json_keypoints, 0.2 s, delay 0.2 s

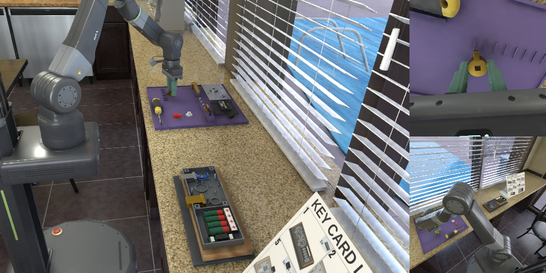R 490 289 915, 0 0 -100, -30 96 0, 29. Base. Camera 261 -1140 1544, 23 83 -51, 97 -24 5
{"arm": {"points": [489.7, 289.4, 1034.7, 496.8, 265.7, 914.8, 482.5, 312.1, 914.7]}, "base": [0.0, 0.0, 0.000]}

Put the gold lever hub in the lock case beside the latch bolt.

{"arm": {"points": [487.7, 234.2, 1075.7, 488.7, 223.7, 955.7, 486.8, 243.9, 955.7]}, "base": [-0.1, 0.0, 0.000]}
